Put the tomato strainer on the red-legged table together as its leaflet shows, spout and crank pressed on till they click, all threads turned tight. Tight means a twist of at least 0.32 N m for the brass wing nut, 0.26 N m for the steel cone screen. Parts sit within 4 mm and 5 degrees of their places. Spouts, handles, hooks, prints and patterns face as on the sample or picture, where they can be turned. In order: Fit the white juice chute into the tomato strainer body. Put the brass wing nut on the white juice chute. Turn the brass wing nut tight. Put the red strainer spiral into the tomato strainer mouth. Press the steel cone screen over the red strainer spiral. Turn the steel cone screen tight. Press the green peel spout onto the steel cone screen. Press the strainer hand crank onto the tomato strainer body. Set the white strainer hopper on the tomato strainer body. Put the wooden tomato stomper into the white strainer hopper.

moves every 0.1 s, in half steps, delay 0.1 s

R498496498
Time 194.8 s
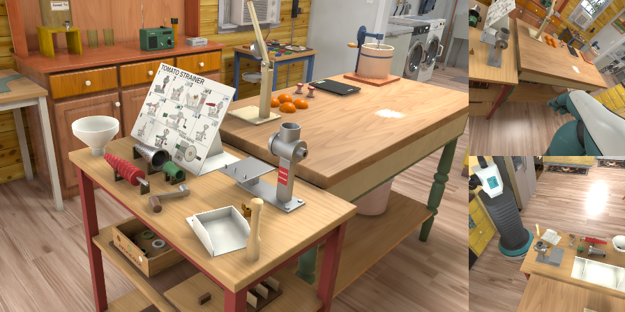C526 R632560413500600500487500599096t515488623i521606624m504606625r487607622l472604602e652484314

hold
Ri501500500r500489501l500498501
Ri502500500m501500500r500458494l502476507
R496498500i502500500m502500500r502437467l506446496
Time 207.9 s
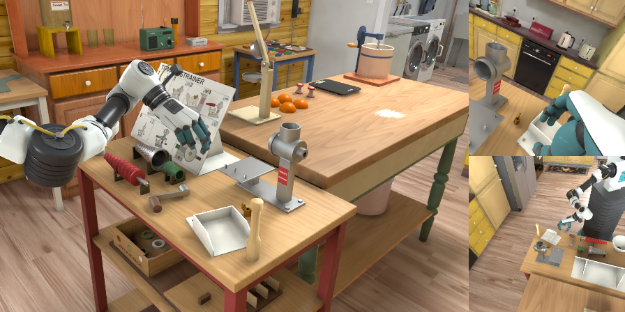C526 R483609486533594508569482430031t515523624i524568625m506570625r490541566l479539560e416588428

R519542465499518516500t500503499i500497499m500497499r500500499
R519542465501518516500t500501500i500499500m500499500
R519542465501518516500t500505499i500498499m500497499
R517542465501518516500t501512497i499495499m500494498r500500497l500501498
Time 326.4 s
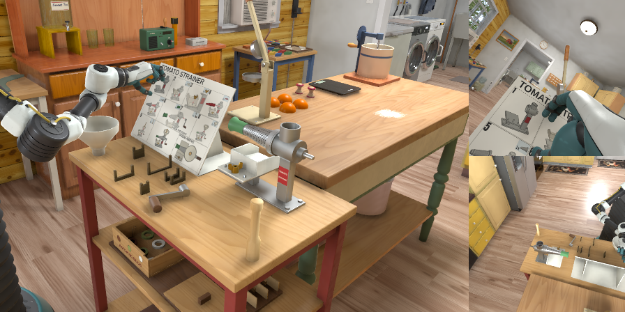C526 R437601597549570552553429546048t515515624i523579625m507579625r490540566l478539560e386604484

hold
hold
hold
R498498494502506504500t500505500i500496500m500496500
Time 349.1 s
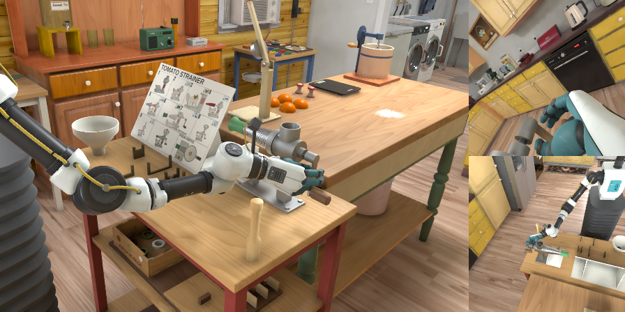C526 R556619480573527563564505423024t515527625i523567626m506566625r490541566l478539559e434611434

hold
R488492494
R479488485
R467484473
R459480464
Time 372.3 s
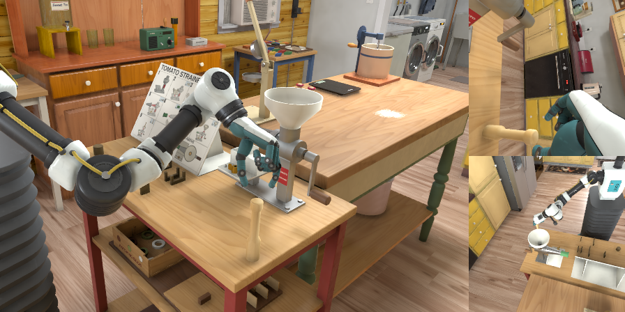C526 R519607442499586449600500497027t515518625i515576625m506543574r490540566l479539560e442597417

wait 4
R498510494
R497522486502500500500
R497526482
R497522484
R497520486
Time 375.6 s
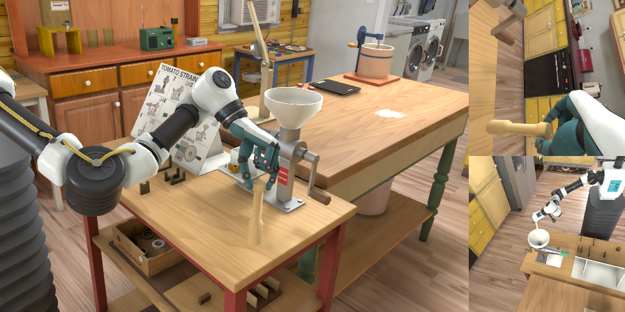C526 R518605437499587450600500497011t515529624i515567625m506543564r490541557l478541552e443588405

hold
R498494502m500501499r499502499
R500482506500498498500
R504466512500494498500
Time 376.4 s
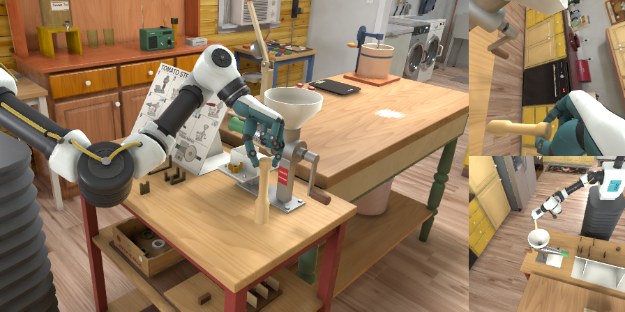C526 R522592442505587451600498507011t515529624i515567625m506545562r489543556l478542551e446589412

R518396541498478496500
R518396541498476496500
R519396537498476496500
R519394537500478498500
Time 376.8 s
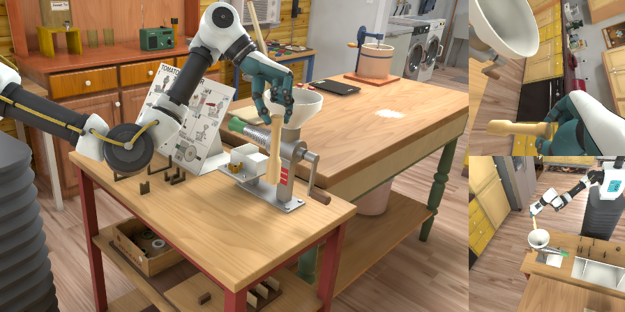C526 R527570451515586452597497524011t515529624i515567625m506545562r489543556l478542551e451586433

R519396537500478498500
R519396539500476496500
R516402541498476496500
R516408545498476496500
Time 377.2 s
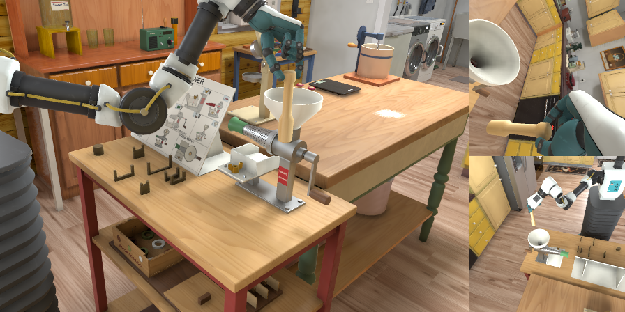C526 R532549459524586455592496540011t515529624i515567625m506545562r489543556l478542551e455572453

R516422551500474498500
R514438559500472498500
R513458567500468500500
R513472575500466502500
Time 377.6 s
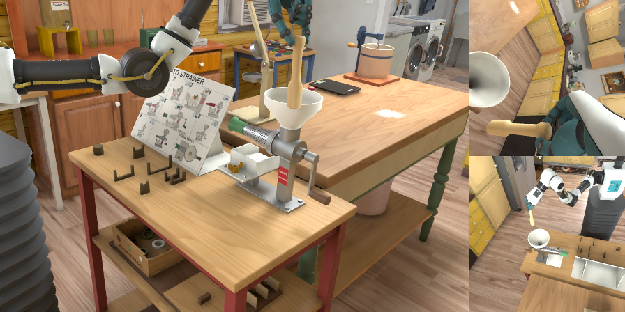C526 R536535471533586460582495557011t515529624i515567625m506545562r489543556l478542551e454555466

R513488583500466502500t500516495i503483495
R511500588500464504500
R509510582500466504500
R507516568500470502500
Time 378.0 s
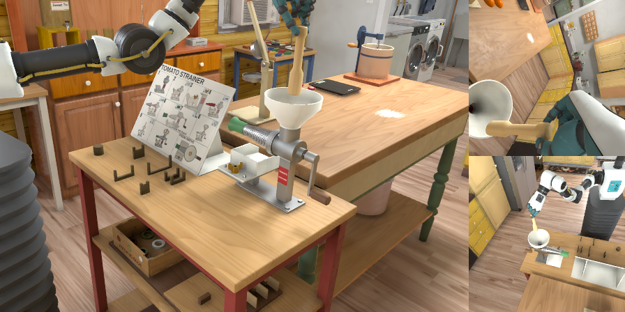C526 R540534489539587469565499576011t514529624i515567625m506545562r489543556l478542551e451544473

R504528550500478502500
R501538528500488500500
R498550512500494500500
R498554502
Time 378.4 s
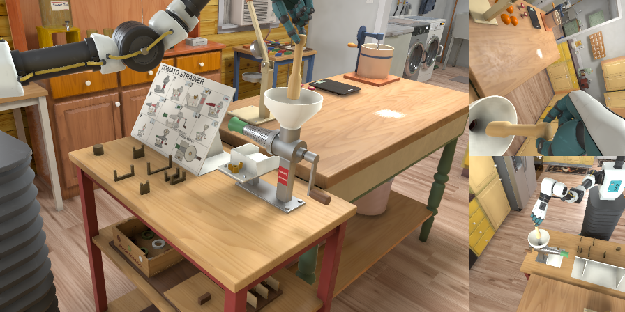C526 R541541499542587474554500584011t514529624i515567625m506545562r489543556l478542551e449544475

R496554500
R494548500502500500500
R494534500
R496520498
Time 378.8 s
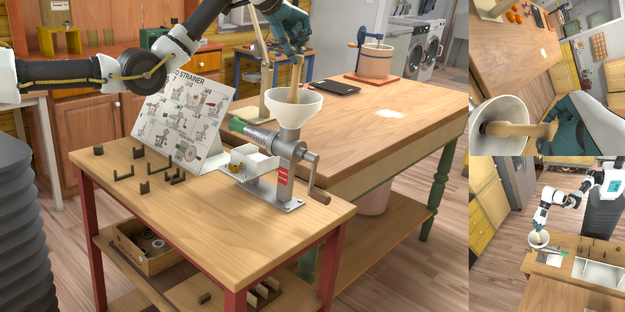C526 R541553499542587475553499585011t514529624i515567625m506545562r489543556l478542551e451557473

R496506498
hold
hold
hold
hold
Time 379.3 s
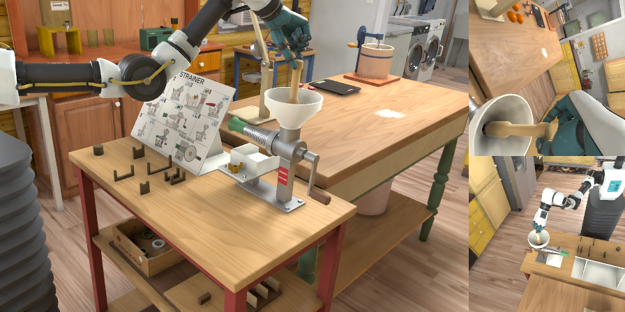C526 R542555499542587475553499585011t514529624i515567625m506545562r489543556l478542551e451560472

hold
R494496498
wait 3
R494498500
R494502498502500498500
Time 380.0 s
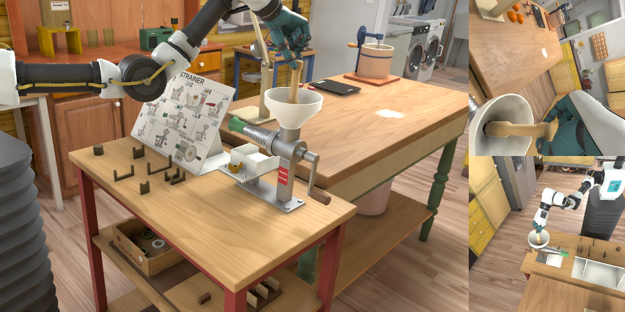C526 R541555499542587475553499585011t514529624i515567625m506545562r489543556l478542551e451560472

R494510496504500496500
R494516496504500496500t502516495
R494518498
R496518500502498498500
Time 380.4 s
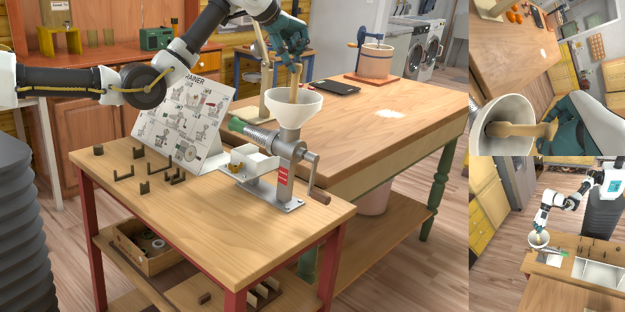C526 R541558499543587477553496585011t514529624i515567625m506545562r489543556l478542551e451565470

R498518502
R498516502
R498514502
R498514500
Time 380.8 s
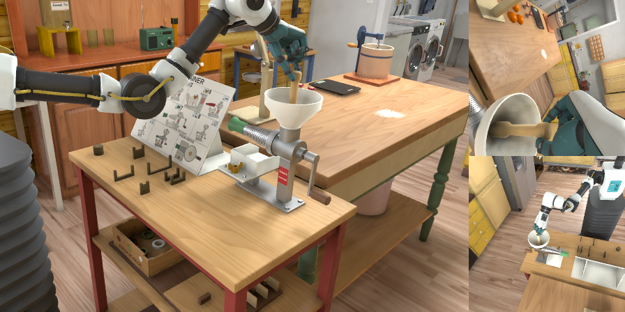C526 R541562499544587478552495585011t515529624i515567625m506545562r489543556l478542551e451569468

R496512500
R496510500
R496506500
R496502500
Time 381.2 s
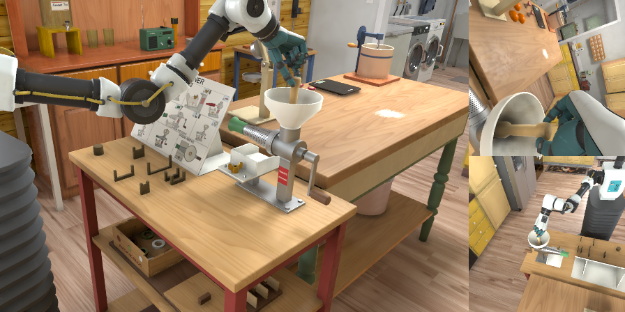C526 R541566499544587478552495585011t515529624i515567625m506545562r489543556l478542551e451572467

R496498500
R496498500
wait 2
Rt502513497i502486496
R496496500t502512497i501487496
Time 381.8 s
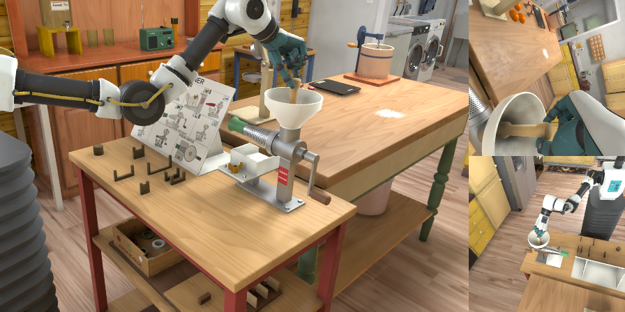C526 R541567499544587478552495585011t514530624i515567625m506545562r489543556l478542551e451573466

Rt502511497i501488497
Rt501508498i501491498
Rt501503499i501497499
Rt500499500i501501500
Rt500499500
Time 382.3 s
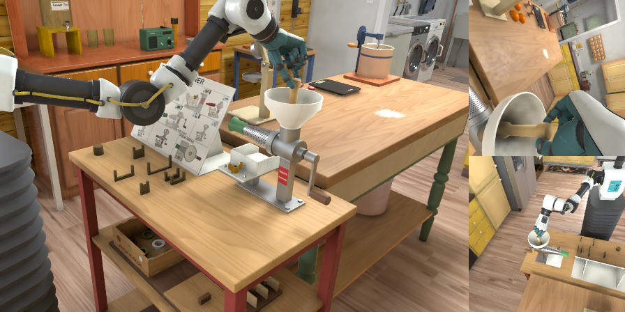C526 R541567499544587478552495585012t514529624i515567625m506545562r489543556l478542551e451572467

Ri500501500
Rt500497500i500503500
Rt501491500i500508500m500499503r500499502l500499501
Rm500499506r501497503l501497503
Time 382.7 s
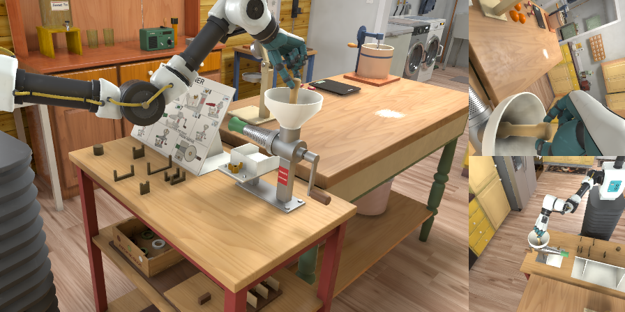C526 R541567499544587478552495585015t514527624i515569625m506545562r489543556l478542551e451573467

Ri500503500m500500507r500499505l500499504
Rm500500506r500499503l501499503
Rm500500505r500500502l500501504
Rm500499504r500501504l501499504
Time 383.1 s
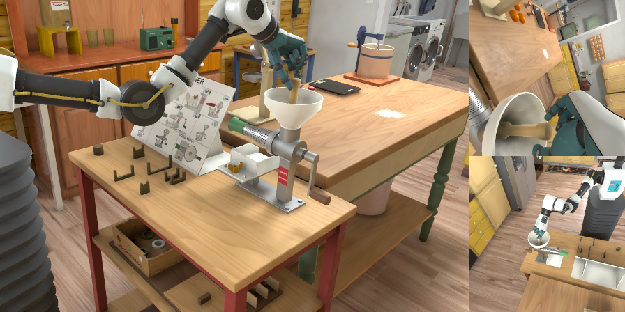C526 R541567499544587478552495585026t515519624i515575625m506544570r490541560l478540555e451573466

R496494500r500501504l501499504
R494490500m500500502
R490484502m500500501r500500501
R484472505r500499501
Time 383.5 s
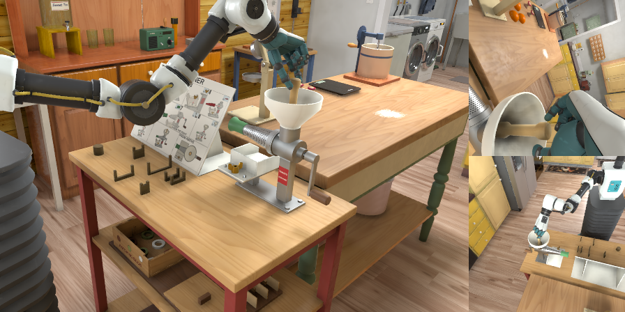C526 R541566499544587478552495585026t515518624i515575625m506544574r490542564l479539559e451572467

R478462509
R476454511r500499501
R474452511
R474452511
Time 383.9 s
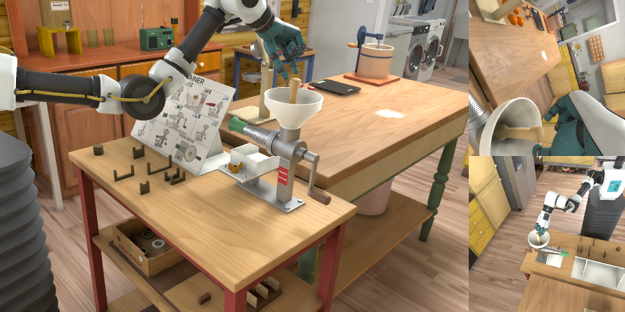C526 R538560501544587478552495585026t515518624i515575625m506544574r490541565l479539559e450569470

R476456509
R482466505
R488476504
R492486502
